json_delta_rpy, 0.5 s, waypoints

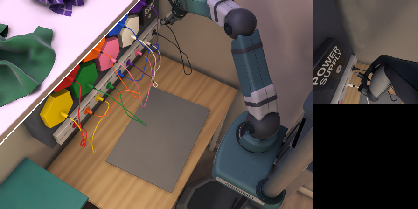R 645 -333 438, 55 35 -75, -12 -86 -49, 1, tips 18 35 106, 19 56 107, 7 45 63. Base. Camera 95 682 1493, 27 -48 -83, -86 -51 1

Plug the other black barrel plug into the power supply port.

{"arm": {"position": {"x": 46.2, "y": 1.2, "z": -4.8}, "rotation": {"roll": -0.1, "pitch": 0.1, "yaw": 2.1}, "grip": 0.00, "thumb": {"thumb_x": 2.5, "thumb_y": 18.0, "thumb_z": -10.8}, "index": {"index_x": 4.1, "index_y": -16.4, "index_z": -11.1}, "middle": {"middle_x": 0.0, "middle_y": -0.3, "middle_z": 0.9}}, "base": {"forward": -0.1, "left": 0.0, "turn_left": 0.0}}
